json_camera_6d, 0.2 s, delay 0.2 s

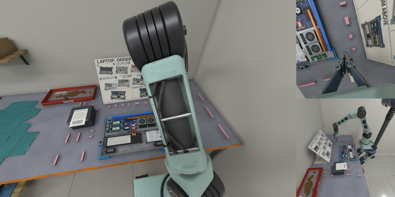R 55 3 732, 1 71 70, -14 -69 71, 0. Base. Camera 1384, 0 -72 -69
{"arm": {"position": [0.055, 0.003, 0.732], "rotation": [-0.990, 0.103, -0.097, -0.142, -0.694, 0.706], "gripper": 0.000}, "base": [0.000, 0.000, 0.000]}

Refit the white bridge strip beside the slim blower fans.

{"arm": {"position": [-0.013, 0.056, 0.677], "rotation": [-0.989, 0.109, -0.104, -0.150, -0.686, 0.712], "gripper": 0.000}, "base": [0.000, 0.000, 0.000]}
